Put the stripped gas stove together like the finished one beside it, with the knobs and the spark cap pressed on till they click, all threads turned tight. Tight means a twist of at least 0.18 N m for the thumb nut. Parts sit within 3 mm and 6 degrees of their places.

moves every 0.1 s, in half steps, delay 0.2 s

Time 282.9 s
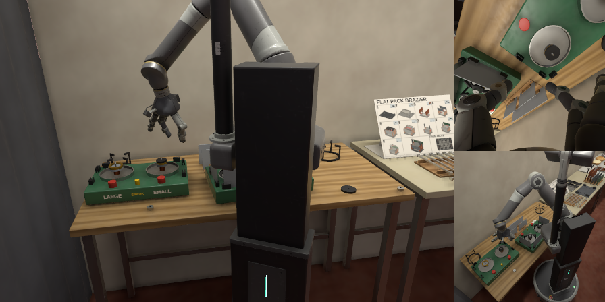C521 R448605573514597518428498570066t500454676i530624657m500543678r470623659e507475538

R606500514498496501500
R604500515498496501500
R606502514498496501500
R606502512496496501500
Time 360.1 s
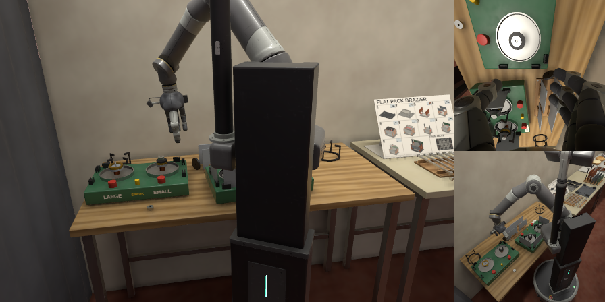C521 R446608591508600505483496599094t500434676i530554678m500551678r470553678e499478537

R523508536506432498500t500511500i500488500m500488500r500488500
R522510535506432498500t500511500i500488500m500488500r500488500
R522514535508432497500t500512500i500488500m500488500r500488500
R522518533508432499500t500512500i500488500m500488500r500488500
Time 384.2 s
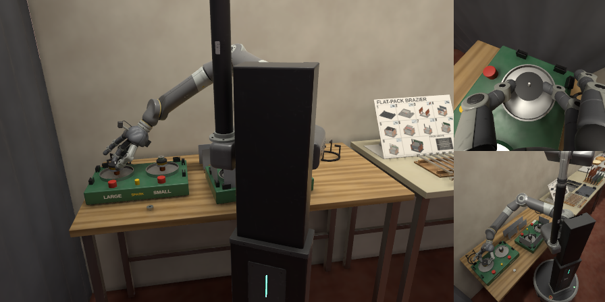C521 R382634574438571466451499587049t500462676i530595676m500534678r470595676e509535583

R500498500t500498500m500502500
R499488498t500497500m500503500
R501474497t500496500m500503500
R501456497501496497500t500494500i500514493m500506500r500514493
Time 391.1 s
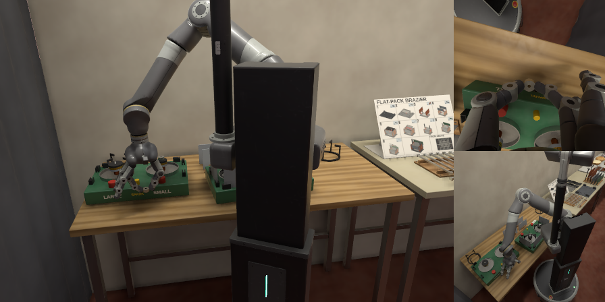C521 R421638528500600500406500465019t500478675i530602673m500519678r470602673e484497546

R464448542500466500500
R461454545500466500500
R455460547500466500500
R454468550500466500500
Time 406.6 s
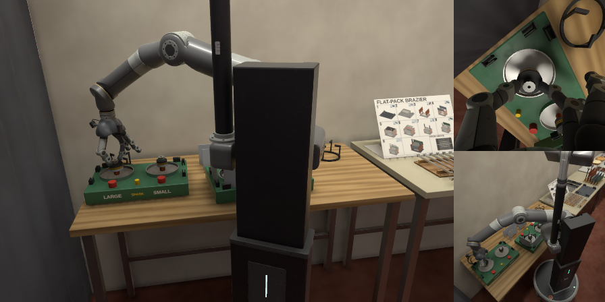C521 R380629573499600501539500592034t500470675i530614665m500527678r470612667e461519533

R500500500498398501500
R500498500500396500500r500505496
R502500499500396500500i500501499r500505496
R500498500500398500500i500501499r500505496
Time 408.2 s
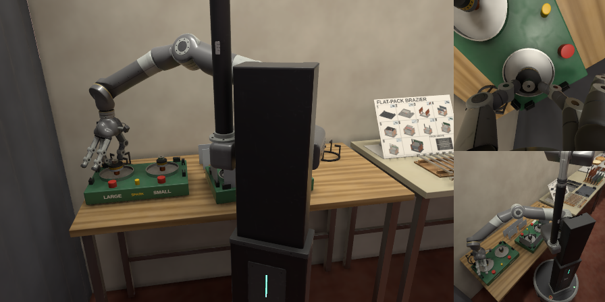C521 R380629572500600500467500406034t500470675i530623659m500528678r470623659e469524549

R500500500500402500500e508516518
R500500500500402500500e519530536
R503500501500400500500e524540545
R501500502500414500500e520536533
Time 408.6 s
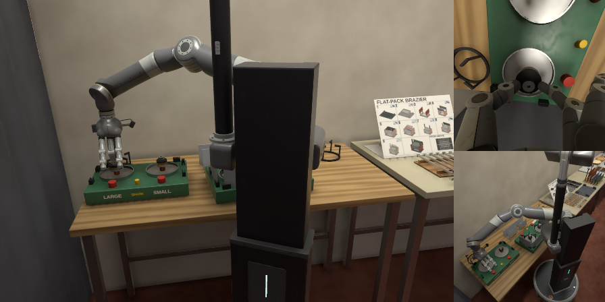C521 R380629572500600500532500405034t500470675i530623659m500528678r470623659e470526551

R500500500500454500500
hold
hold
hold
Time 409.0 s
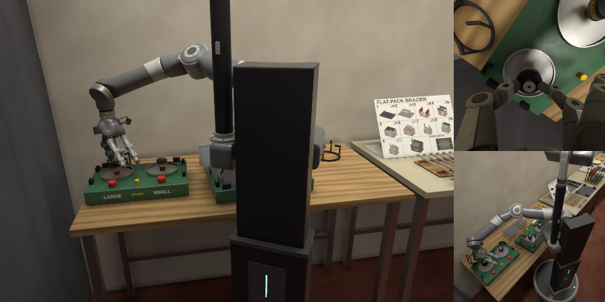C521 R380629573500600500574500432034t500470675i530623659m500528678r470623659e474533558

R500498500t500504500i500502498m500496500r500502498
hold
hold
R502498499t500504500m500496500
Rt500504500m500496500
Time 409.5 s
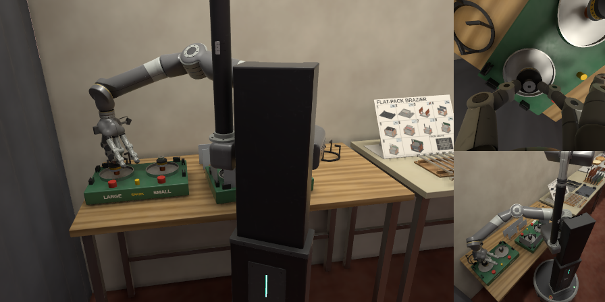C521 R380629572501600500573500432029t500473675i530622659m500525678r470622659e474532558

Rt500504500m500496500
Rt500499500m500496500
Rt500501499m500498499r500502498
Rt500506498i500500499m500491497r500499500
Rt500511496i500496503m500486494r500496503
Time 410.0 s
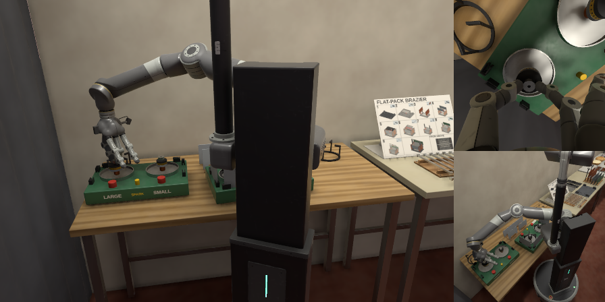C521 R380629572501600500573500432023t500475676i530622659m500521678r470622659e474532558

R500500500500516500500t500512496i500493506m500484494r500493505
R500500500500552500500i500493505r500494505
R499498498500582500500i500495504r500496503e488474477
R499500498500600500500i500496503r500498501e479458458
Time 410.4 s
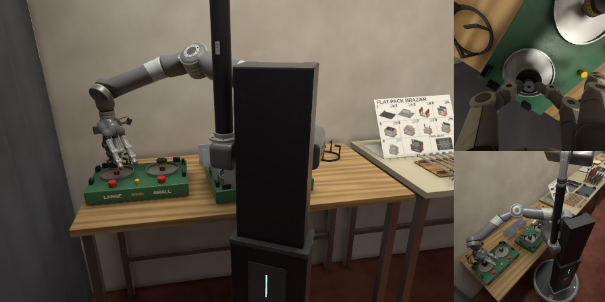C521 R380629572501600500566499425020t500476675i530614666m500520677r470612667e474532558

R500500500502606499500i500494504r500498501e479458450
R500498500502604499500i500497502r500498501e481470458
R500498500500600500500r500495503
R500498500500600500500i500499501r500494503
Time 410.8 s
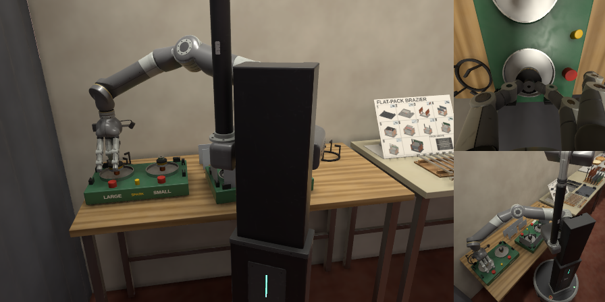C521 R380629572500600500496500400020t500477675i530608670m500519677r470609670e470525550

R500498500500598500500
R500500500500598500500r500496502
R500500500500598500500i500501500r500495503
R500498500500600500500
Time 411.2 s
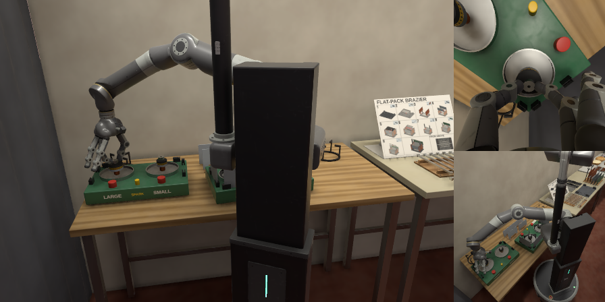C521 R380629572500600500428500431020t500477675i530607671m500519677r470602673e468523546

R500498500500602500500
R502500499500602500500
R502500499500602500500
R502500499500604500500
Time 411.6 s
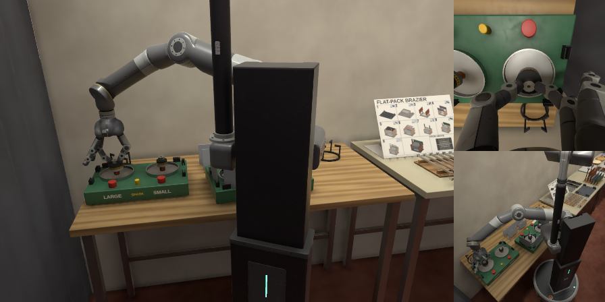C521 R380629573500600500400500501020t500477675i530607671m500520677r470598675e466522543

R502500499500604500500
R502500499500604500500
R502500499500604500500
R502500499500602500500
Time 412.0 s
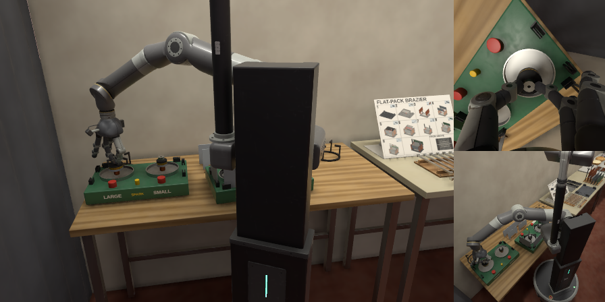C521 R380629573500600500431500572020t500477675i530607671m500520677r470598676e464520539

R502500499500602500500
R502500499500604500500
R502500499500604500500
R502500499500602500500
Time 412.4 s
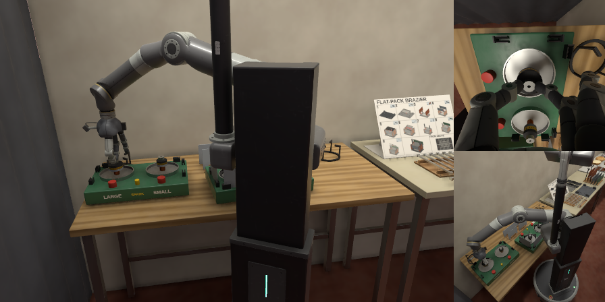C521 R380629573499600500503500600020t500477675i530607671m500520677r470598676e463519535

R500500500500604500500
R500500500500604500500
R502500499500604500500
R502500499500606500500
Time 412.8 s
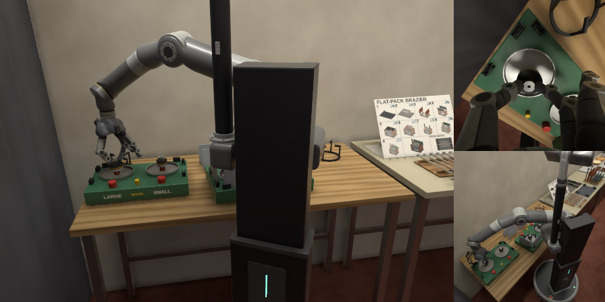C521 R380629573500600500574500568020t500477675i530607671m500520677r470598676e460520530

R500500500500608500500
R500500500500608500500
R500500500500576500500
R500500500500530500500
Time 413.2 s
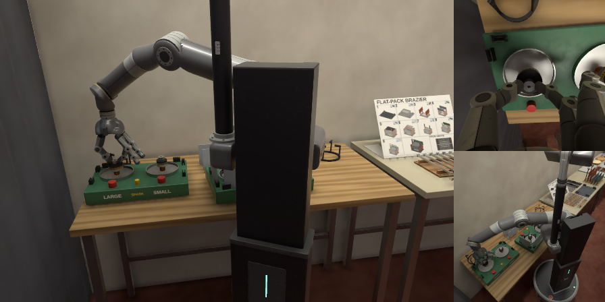C521 R380629573500600500600500492020t500477675i530607671m500520677r470598676e458521525

hold
hold
Rt500507498m500490497
R500500500500498500500t500502499i500501500m500498499
Rt500499500m500501500
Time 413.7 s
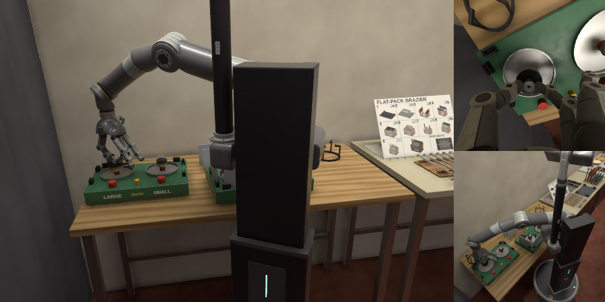C521 R380629573500600500595500469020t500477675i530607671m500520677r470598676e457521523

R500500500500490500500t500497500m500502500
R502500499500452500500t500496500i500501500m500503500
R502500499500412500500t500496500m500503500
R501498502500394500500i500501500m500504500r500503498
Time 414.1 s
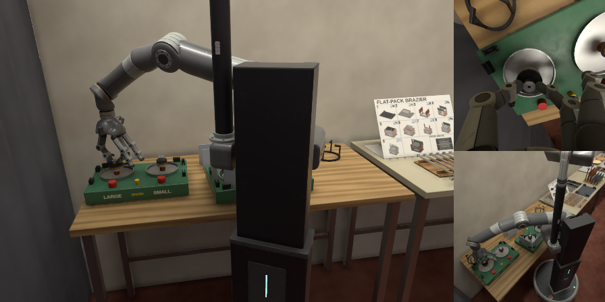C521 R380629573500600500596500472023t500475675i530607671m500522677r470598676e457522524

R500498500500392500500i500502499
R500498500500394500500i500505497m500503500r500509495
R500498500500396500500t500499500i500507495r500516490
R500500500498398501500i500510492r500516489
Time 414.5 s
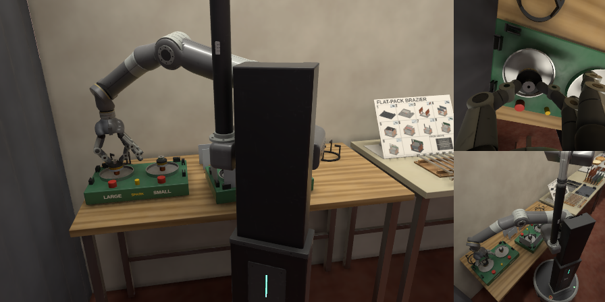C521 R380629573500600500589500545031t500472675i530609670m500525677r470600675e459520528

R500500500498398501500t500499501i500508494m500501501r500514490
R500500500500398500500t500499501r500511491
R500498500501398502500i500505496
R500500500498396501500i500505495m500501500
